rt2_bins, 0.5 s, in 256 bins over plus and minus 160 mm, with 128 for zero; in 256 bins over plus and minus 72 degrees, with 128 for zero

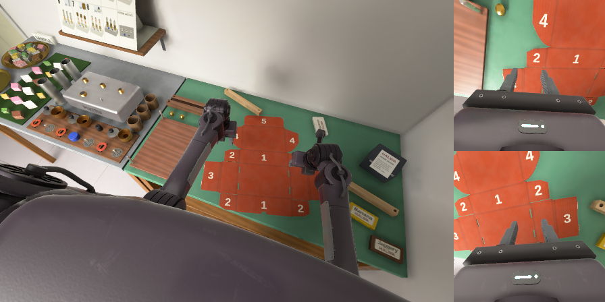R 546 -106 132, 29 13 -95, 18 -98 -8, 50. L 549 202 125, 8 -6 -100, 23 -97 8, 50. Base. Camera 119 24 840, 47 18 -86, 36 -93 0

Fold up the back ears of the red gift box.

0 194 109 100 132 113 135 139 130 115 73 127 127 132 140 128 128 128
